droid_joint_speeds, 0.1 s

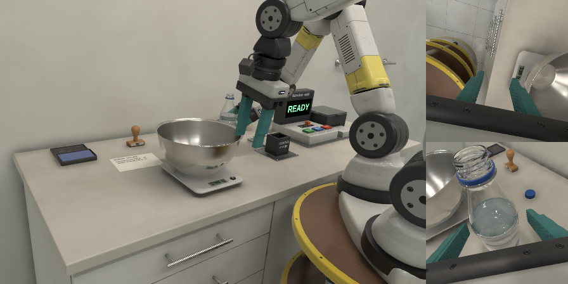R joints 37 20 -18 124 80 55 -143, 519 -404 91, 73 34 -59, 42 -91 0, 109. L joints -37 -2 -10 123 -7 53 75, 426 11 204, 13 -12 -98, 70 -70 18, 50. Camera 424 751 444, 11 -94 -34, -99 -14 7

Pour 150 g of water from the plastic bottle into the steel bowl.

[0.00, 0.00, 0.00, 0.00, -0.01, 0.00, 0.01, 0.03, 0.00, 0.00, 0.00, 0.00, 0.00, 0.00, 0.00, 0.54]
